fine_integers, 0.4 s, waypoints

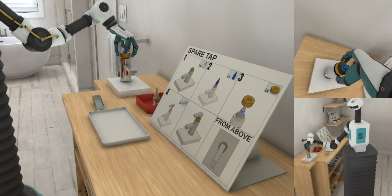R 581 -399 1014, -1 0 -100, 59 -81 -1, 54, tips 15 12 124, 24 81 125, 6 81 125, -9 40 60, -21 40 54. Base. Camera -375 -1354 1286, 71 61 -34, 65 -76 0
58136,-39916,101384,-29798,-9736,93,5418,1473,1186,12445,2365,8077,12528,606,8130,12538,-935,3997,6005,-2113,3968,5413,0,0,0

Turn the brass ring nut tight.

58142,-40038,101501,-21782,-22583,-15,5322,1468,1267,12443,2366,8154,12532,605,8154,12546,-941,4018,6388,-2125,3970,5769,-10,-14,0
